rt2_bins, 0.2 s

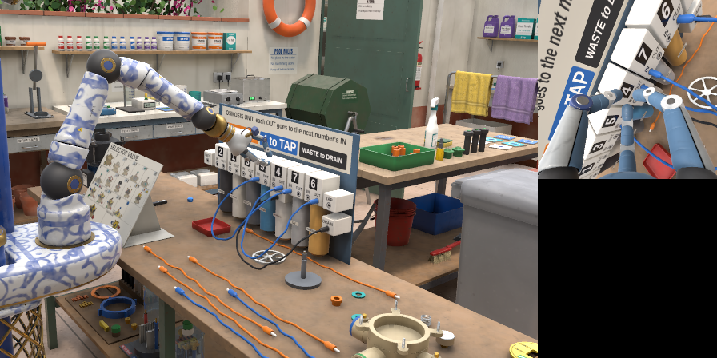R 683 -112 307, 79 -24 -56, -56 6 -82, 18, tips 0 -17 146, 15 9 146, -15 8 146. Base. Camera -475 -1553 741, 61 75 -26, 78 -62 4

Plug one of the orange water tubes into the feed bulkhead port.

0 115 99 140 120 141 92 223 128 128 128 128 128 128 128 128 128 128 128 128
